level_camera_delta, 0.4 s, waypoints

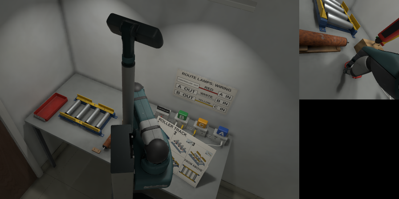R -57 1458 938, -5 100 -6, -25 4 97, 0, tips 15 39 125, 16 52 126, 7 45 63. Base. Camera 1473, 5 73 68, 100 -7 0

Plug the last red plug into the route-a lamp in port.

R486500503491514507501t501513496i502486495m500500500 B500500500
